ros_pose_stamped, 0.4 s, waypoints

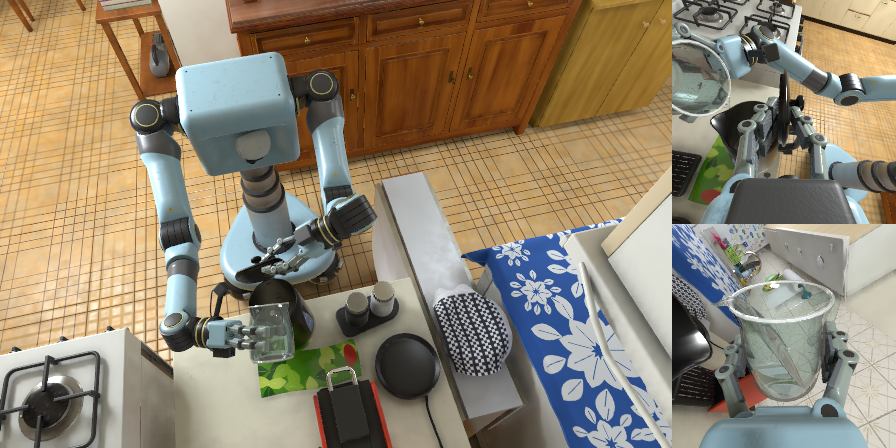R 764 9 1066, 34 92 21, 35 -33 88, 89. L 601 12 1071, 5 -88 -48, -98 -13 13, 14. Camera 1100 77 1948, -54 10 -84, 22 97 -3
right_pose: {position: {x: 0.7643, y: 0.0089, z: 1.0662}, orientation: {x: -0.250, y: -0.578, z: -0.776, w: 0.038}}
right_gripper: {position: 0.0888}
left_pose: {position: {x: 0.6011, y: 0.0118, z: 1.0709}, orientation: {x: 0.668, y: -0.540, z: 0.344, w: 0.379}}
left_gripper: {position: 0.0143}

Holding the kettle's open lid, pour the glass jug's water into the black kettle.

right_pose: {position: {x: 0.7590, y: 0.0095, z: 1.0705}, orientation: {x: -0.183, y: -0.589, z: -0.787, w: -0.016}}
right_gripper: {position: 0.0603}
left_pose: {position: {x: 0.6003, y: 0.0122, z: 1.0728}, orientation: {x: 0.667, y: -0.540, z: 0.346, w: 0.379}}
left_gripper: {position: 0.0082}
